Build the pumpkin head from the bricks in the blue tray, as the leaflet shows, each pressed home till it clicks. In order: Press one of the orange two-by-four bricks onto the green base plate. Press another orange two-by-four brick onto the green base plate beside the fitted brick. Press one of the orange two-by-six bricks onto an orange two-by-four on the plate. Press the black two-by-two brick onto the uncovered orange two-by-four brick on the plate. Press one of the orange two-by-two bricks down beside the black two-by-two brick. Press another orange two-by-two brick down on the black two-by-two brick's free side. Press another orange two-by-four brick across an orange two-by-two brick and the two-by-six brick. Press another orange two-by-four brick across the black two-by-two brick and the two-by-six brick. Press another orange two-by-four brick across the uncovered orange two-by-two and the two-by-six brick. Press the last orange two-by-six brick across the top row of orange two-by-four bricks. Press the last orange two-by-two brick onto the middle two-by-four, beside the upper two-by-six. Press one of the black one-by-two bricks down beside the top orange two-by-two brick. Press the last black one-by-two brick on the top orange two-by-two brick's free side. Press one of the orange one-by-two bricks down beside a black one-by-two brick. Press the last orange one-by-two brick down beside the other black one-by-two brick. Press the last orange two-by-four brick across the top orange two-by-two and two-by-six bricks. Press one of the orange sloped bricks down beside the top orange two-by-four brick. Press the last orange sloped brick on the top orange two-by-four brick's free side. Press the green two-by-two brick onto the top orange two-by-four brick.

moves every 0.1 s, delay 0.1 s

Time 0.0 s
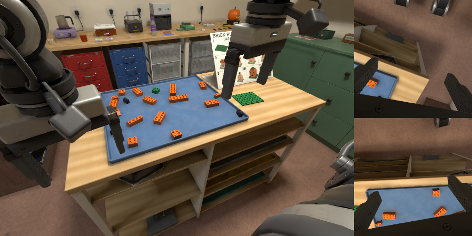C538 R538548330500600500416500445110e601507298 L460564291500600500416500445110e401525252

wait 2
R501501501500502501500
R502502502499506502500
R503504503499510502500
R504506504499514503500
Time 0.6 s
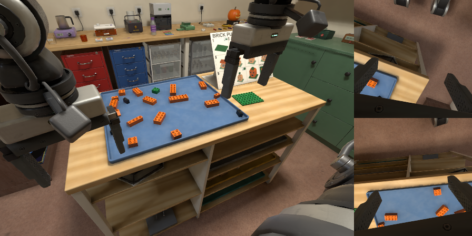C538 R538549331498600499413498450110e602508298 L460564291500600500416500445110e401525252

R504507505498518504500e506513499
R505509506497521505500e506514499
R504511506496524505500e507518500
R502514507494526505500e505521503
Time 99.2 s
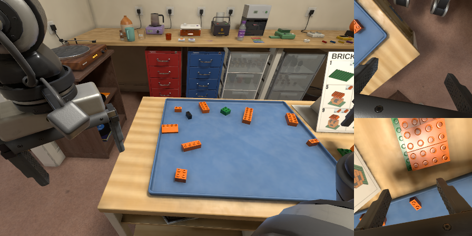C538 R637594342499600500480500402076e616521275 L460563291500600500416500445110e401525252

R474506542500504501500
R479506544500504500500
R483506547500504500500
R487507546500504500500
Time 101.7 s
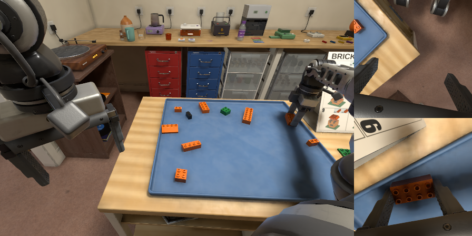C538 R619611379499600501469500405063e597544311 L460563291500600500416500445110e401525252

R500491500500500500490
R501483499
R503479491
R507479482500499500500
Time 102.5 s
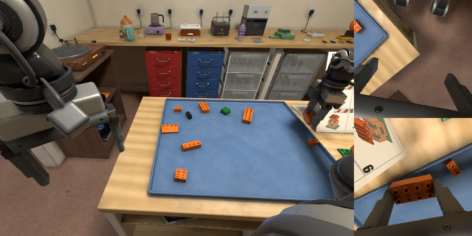C538 R626598364500600500472501404063e609532297 L460563291500600500416500445110e401525252

R527491455500496501500e512477463
R531491458499496500500e508484468
R535491462499496500500
R539490466499496500500
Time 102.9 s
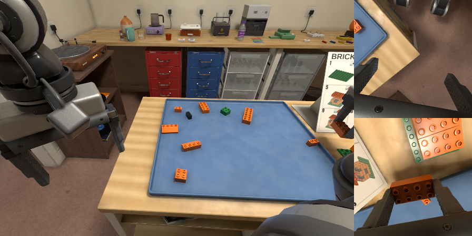C538 R638594344500600500478500402063e615522280 L460563291500600500416500445110e401525252

R542490469500497500500
R543492472500497500500
R539496476500497499500
R531501481499497499500
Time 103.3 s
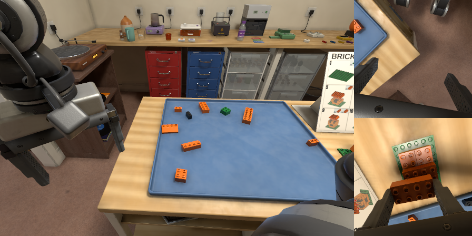C538 R654590332499600500482500402063e616521273 L460563291500600500416500445110e401525252

R519507489
R507510496
R502507499
hold
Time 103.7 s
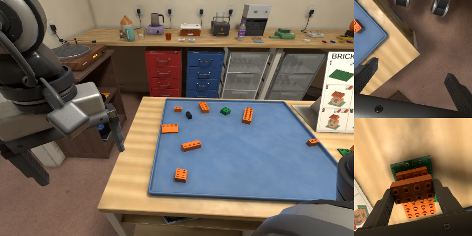C538 R663593327500600499485499401063e616523274 L460563291500600500416500445110e401525252

hold
hold
R499505501501499501500
R499509501502499501500
R499511501
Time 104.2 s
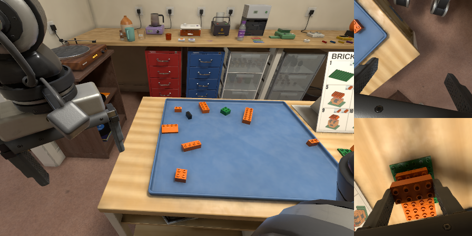C538 R663595327499600500486500401063e616524274 L460563291500600500416500445110e401525252

R498512501
R498510501
R499507500
R500504500
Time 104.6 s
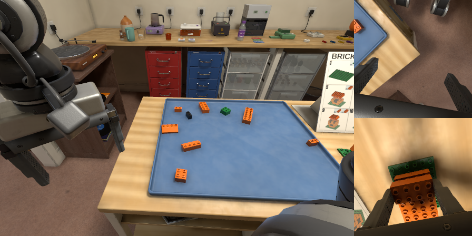C538 R663599327499600501486501401063e617526274 L460563291500600500416500445110e401525252

R500504500
R499508500
R498514500e501507499
R497518500500500501500e501508500
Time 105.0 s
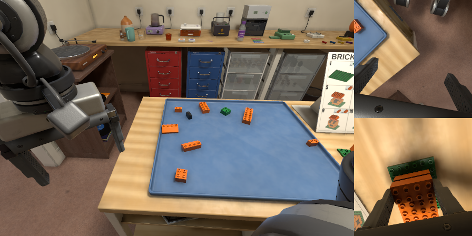C538 R663600328500600501486501401063e617526275 L460563291500600500416500445110e402525253

R497521500e501507500
R496522500e502508499
R498516501
R499509501
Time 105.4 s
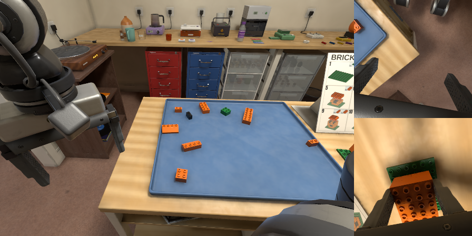C538 R663602328500600502485502401063e618528275 L460563291500600500416500445110e402525253

R500503501
R500501501
hold
hold
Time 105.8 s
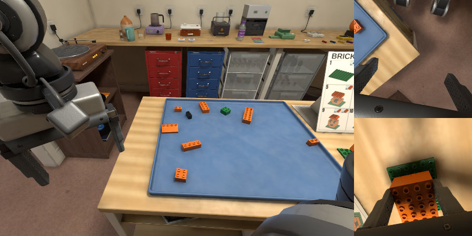C538 R663601327499600501486501401063e617527274 L460563291500600500416500445110e401525252

hold
R500501500500500501510
R500501500500500501509
R500499500
R500491500
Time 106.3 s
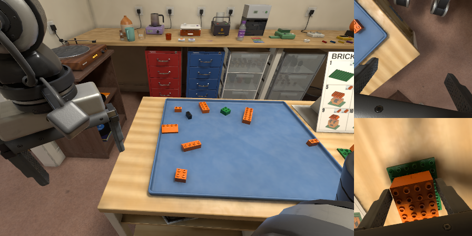C538 R662602327499600501486501401072e617528274 L460563291500600500416500445110e401525252

R499483500
R494480503499497500500
R487483509500494500500
R475489518500490500500
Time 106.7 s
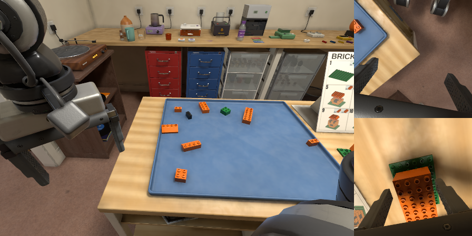C538 R662597327499600501486501401072e617525274 L460563291500600500416500445110e401525252

R464495525500485500500
R458500528500482500500
R457503529500482500500e498501509
R457504529500482500500e498505512
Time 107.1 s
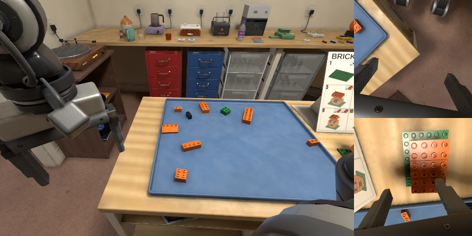C538 R647593338499600501508501400072e616521275 L460563291500600500416500445110e401525252

R456504530500481500500e497506516
R456504530500481500500e496507519
R456504530500482500500
R457504529500482500500
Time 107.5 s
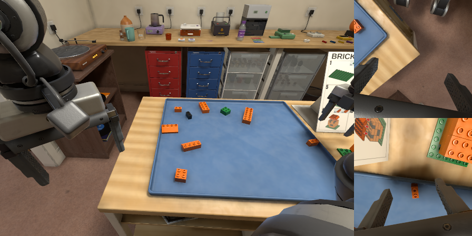C538 R628594351499600500536500407072e614524282 L460563291500600500416500445110e401525252

R457504529500482500500
R457504530500482500500
R456504529500482500500
R456504529501482500500
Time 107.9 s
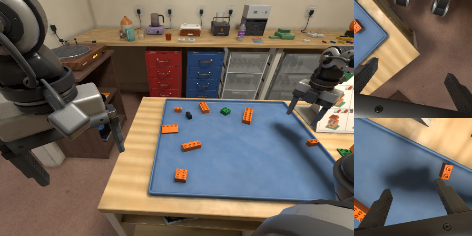C538 R609596364499600499560500420072e611529293 L460563291500600500416500445110e401525252

R457504529501482500500
R457505530500482500500
R458505529500482500500
R462507526500484500500
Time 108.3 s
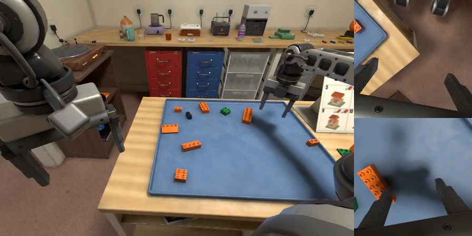C538 R590598377500600500580500440072e602538306 L460563291500600500416500445110e401525252

R468510521500487500500
R481512513501492500500
R493512505501497500500
R499508501
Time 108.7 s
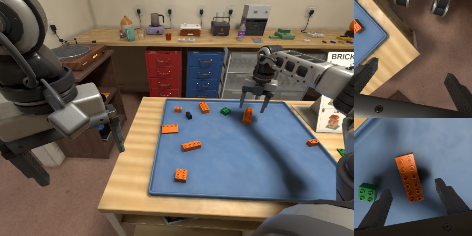C538 R577601385500600499590500456072e593545316 L460563291500600500416500445110e401525252

hold
R500501500500500500500
hold
R501500500500500500472
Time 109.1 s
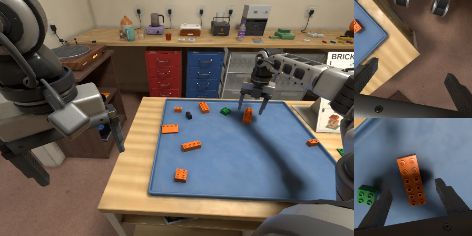C538 R576604386500600500590500457072e592545316 L460563291500600500416500445110e401525252

hold
hold
hold
R500501500
R500507500
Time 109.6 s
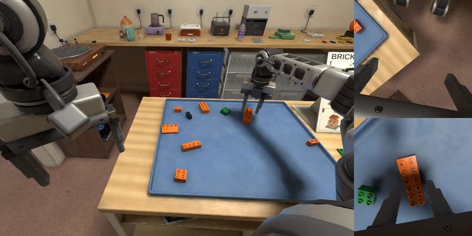C538 R576604386500600500590500457044e592545316 L460563291500600500416500445110e401525252

R500514501
R500516501
R500514500
R500508500
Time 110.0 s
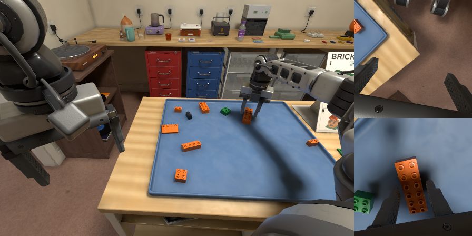C538 R576610386500600500590500457044e591547316 L460563291500600500416500445110e401525252

hold
hold
R500500500500499500460
R500500500500499500460
R500500500500500500462
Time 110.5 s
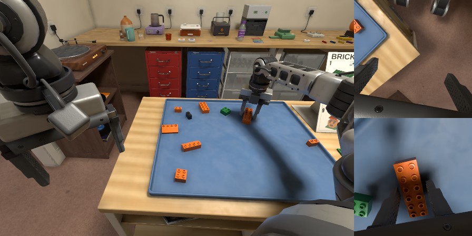C538 R576611386500600500591500457038e591547316 L460563291500600500416500445110e401525252

hold
R500499500
R500491500
R503483499500501500500
R512479492500506500500
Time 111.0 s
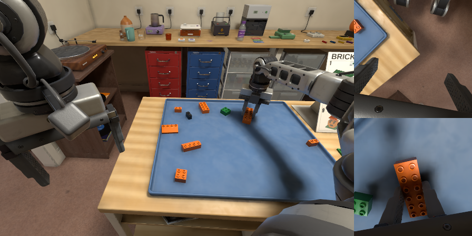C538 R576609386500600500591500457031e591547316 L460563291500600500416500445110e401525252

R524480484500511500500
R537483475500516500500
R545486469500521500500
R549489466500523500500
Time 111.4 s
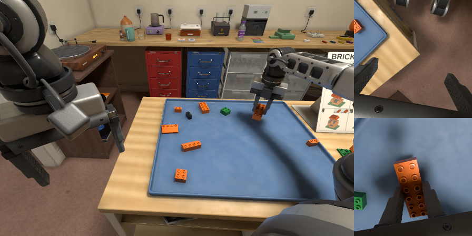C538 R586601380500600500583500444031e600541309 L460563291500600500416500445110e401525252

R550490466500523500500e524478465
R550490467499523500500e518481466
R549491467499522501500
R550491466500522500500
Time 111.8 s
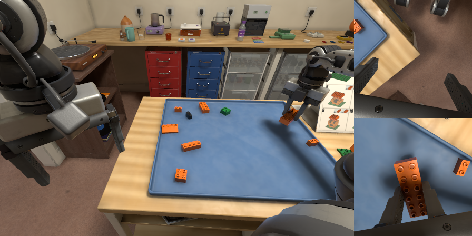C538 R605597367500600501562501421031e610530294 L460563291500600500416500445110e401525252

R550491466500523500500
R550490467499523500500
R550490467499523499500
R550491466500522499500
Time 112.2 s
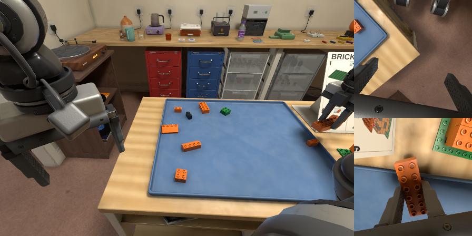C538 R630592350499600500527500404031e614523281 L460563291500600500416500445110e401525252

R549492467500522500500e503498483
R543496472500519500500e503504489
R534501477500515500500
R520506486500509499500
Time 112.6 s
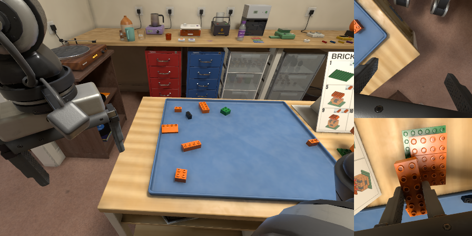C538 R650589336500600500495500400031e616521274 L460563291500600500416500445110e401525252

R508510495499504499500
R501508500
R500503501500500500500
hold
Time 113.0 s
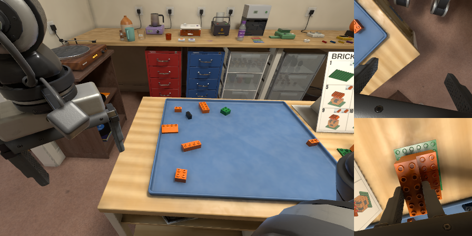C538 R656592333500600500486500401031e616522274 L460563291500600500416500445110e401525252

hold
R498502499500500501500
R497505499
R498506499500501501500
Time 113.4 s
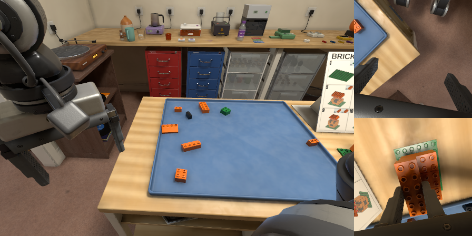C538 R656592332500600500486500401031e616522274 L460563291500600500416500445110e401525252

R499505500
R500504500
R500505500
R499510499
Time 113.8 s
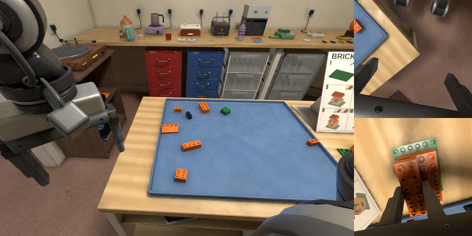C538 R655595332499600500485500401031e616523274 L460563291500600500416500445110e401525252

R497516499
R496521499
R496525499
R496523499
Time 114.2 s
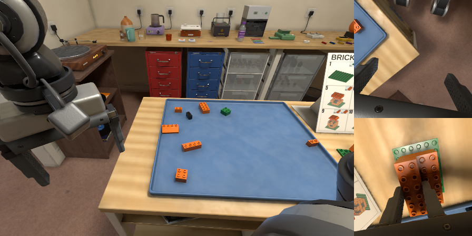C538 R656596333500600502485502401031e617523274 L460563291500600500416500445110e402525253

hold
R496523499497499502500
hold
R496521499
R497512499
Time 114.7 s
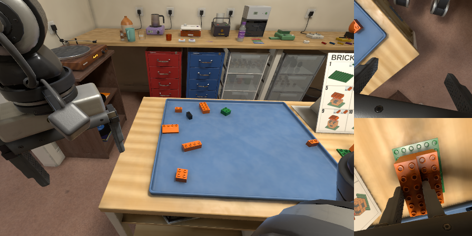C538 R656596333500600502485502401031e617523275 L460563291500600500416501445110e402525253

R499502499
R499500499
hold
R499500499
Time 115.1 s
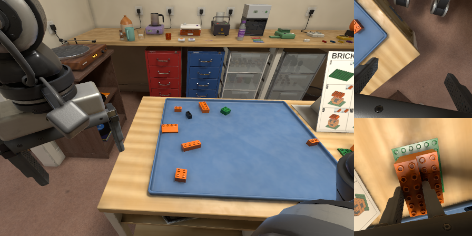C538 R655595332500600501486500401031e616522274 L460563291500600500416500445110e401525252

hold
R499500500500500501513
hold
hold
hold
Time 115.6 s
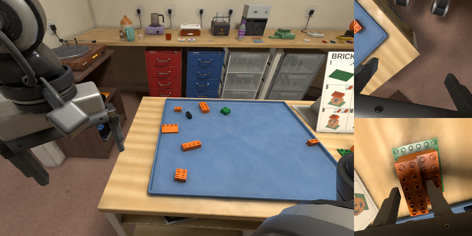C538 R655595332499600500486500401044e616523274 L460563291500600500416500445110e401525252

R500499500
R500492500
R499484500
R491482498500497500500
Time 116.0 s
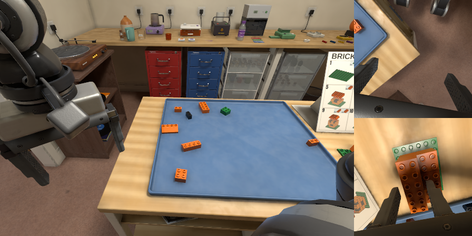C538 R655593332499600500486500401044e616522274 L460563291500600500416500445110e401525252

R480485497500494500500e501491484
R465491496500490500500
R453497495500486500500
R448501494500485500500
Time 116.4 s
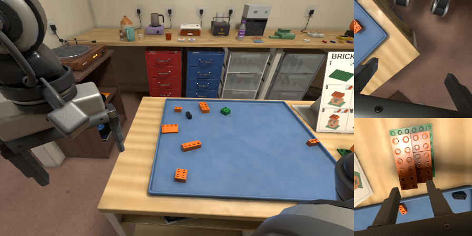C538 R643588331499600500497500400044e616518267 L460563291500600500416500445110e401525252

R447504494500485500500
R447505494500485501500e498493488
R447504494500485501500e499497491
R447504494500485501500e499498495
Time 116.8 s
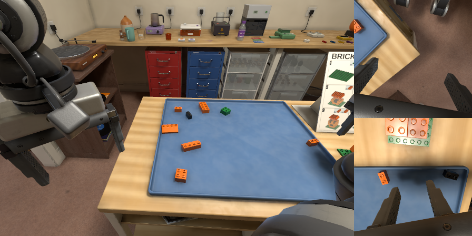C538 R620589328499600500520500402044e615512260 L460563291500600500416500445110e401525252

R447504494500484501500e499497499
R448504494500484500500e500499503
R448504494500485500500
R447504494500485501500
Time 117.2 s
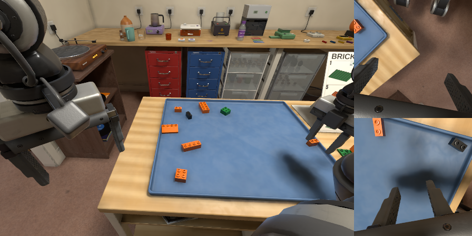C538 R597591325499600500543500410044e615511259 L460563291500600500416500445110e401525252

R447504494500485501500
R448504494500485500500
R448504494500485500500e501511527
R447504494500485501500e500517532
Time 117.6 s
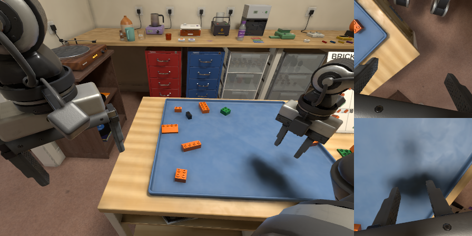C538 R574592323500600500562500422044e614512267 L460563291500600500416500445110e401525252

R447504494500485501500
R448504494500485500500
R448504494500485500500
R448504494500484501500
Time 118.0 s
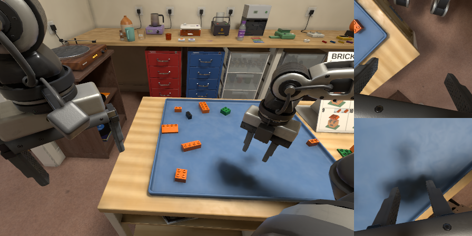C538 R551594320499600500579501438044e613520283 L460563291500600500416500445110e401525252

R448504494500484501500
R447504494500485500500
R447504494500485500500
R447504494500485500500e449542544
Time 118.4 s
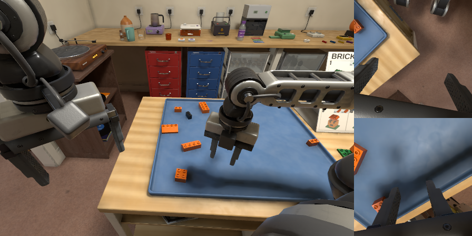C538 R528595317499600500591501458044e602539306 L460563291500600500416500445110e401525252

R448505494500485500500
R453507495500486501500
R461510495500489501500
R477512497500494500500
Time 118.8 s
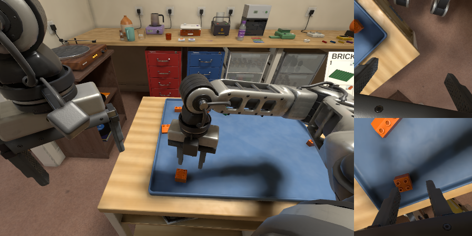C538 R507598315499600500598501479044e580555322 L460563291500600500416500445110e401525252

R491512499500497500500
R498508499
hold
hold
